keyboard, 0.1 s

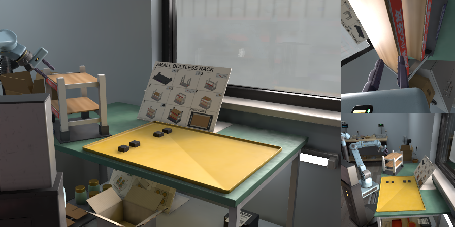R -512 241 1520, 62 70 36, -60 72 -35, 32. Base. Camera 492, 0 26 97, 100 0 0

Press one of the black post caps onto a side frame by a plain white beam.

> d13 r6 w5 i1 q3 l1
